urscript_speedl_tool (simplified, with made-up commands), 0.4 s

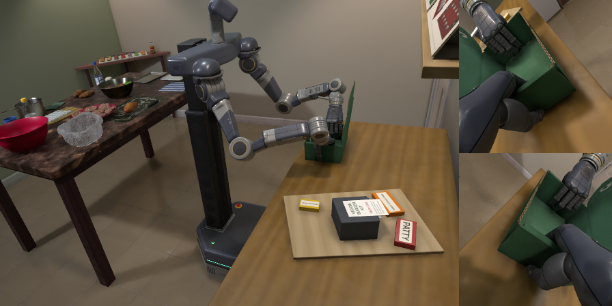R 312 730 1209, 3 100 5, 43 -6 90, 6, tips 15 37 122, 20 58 123, 4 59 124, -12 61 120, -27 62 109. L 413 733 1410, 3 100 -5, 41 3 91, 5, tips 17 -42 123, 21 -62 124, 4 -62 124, -13 -62 121, -28 -63 109. Base. Camera 752, -5 48 87, 99 11 0

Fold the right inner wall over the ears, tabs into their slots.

right: speedl(in_tool([-0.001, 0.003, -0.003, 0.00, 0.00, 0.00]), a=5)
right: rq_move(254)
right: set_thumb([0.004, 0.022, -0.014])
right: set_index([0.001, -0.015, -0.006])
right: set_middle([0.000, -0.011, -0.004])
right: set_ring([0.000, -0.004, 0.001])
right: set_little([-0.001, -0.012, -0.002])
left: speedl(in_tool([0.000, 0.000, 0.000, 0.00, 0.00, 0.00]), a=5)
left: rq_move(255)
left: set_thumb([0.000, 0.000, 0.000])
left: set_index([-0.002, -0.003, 0.002])
left: set_middle([0.000, 0.000, 0.000])
left: set_ring([0.001, -0.003, 0.001])
left: set_little([0.000, 0.000, 0.000])
set_base([0.000, 0.000, 0.000])
